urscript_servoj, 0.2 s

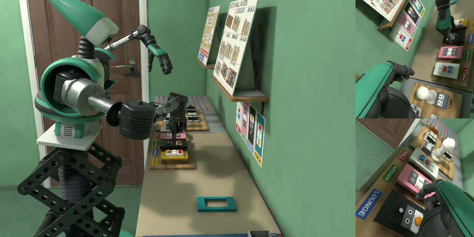R joints 85 43 -88 115 90 -52 -20, 395 11 66, 0 0 -100, 2 100 0, 54, tips 15 0 124, 15 93 125, 6 44 66, -10 42 59, -21 41 54. L joints 100 113 -60 124 125 -82 -27, 320 369 302, 2 0 -100, -71 70 -1, 96, tips 15 12 123, 21 -106 124, 4 -106 125, -13 -107 122, -28 -104 102. Torso joints 218. Base. Camera 369 -1270 546, 3 96 -29, 100 -3 0
servoj([1.4898, 0.7471, -1.5367, 2.0141, 1.5727, -0.9161, -0.3571]) # right
rq_move(113) # right
set_thumb([0.015, 0.000, 0.124]) # right
set_index([0.015, 0.093, 0.125]) # right
set_middle([0.006, 0.044, 0.066]) # right
set_ring([-0.010, 0.042, 0.059]) # right
set_little([-0.021, 0.041, 0.054]) # right
servoj([1.7511, 1.9757, -1.0542, 2.1652, 2.1849, -1.4274, -0.4790]) # left
rq_move(0) # left
set_thumb([0.015, 0.012, 0.123]) # left
set_index([0.021, -0.106, 0.124]) # left
set_middle([0.004, -0.106, 0.125]) # left
set_ring([-0.013, -0.107, 0.122]) # left
set_little([-0.028, -0.104, 0.102]) # left
set_torso([0.218])
set_base([0.000, 0.000, 0.0000])

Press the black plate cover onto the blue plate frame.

servoj([1.5259, 0.7785, -1.5773, 2.1049, 1.3751, -0.8722, -0.0012]) # right
rq_move(107) # right
set_thumb([0.015, -0.002, 0.124]) # right
set_index([0.015, 0.095, 0.125]) # right
set_middle([0.006, 0.044, 0.072]) # right
set_ring([-0.010, 0.041, 0.064]) # right
set_little([-0.020, 0.039, 0.057]) # right
servoj([1.7510, 1.9764, -1.0550, 2.1661, 2.1847, -1.4266, -0.4793]) # left
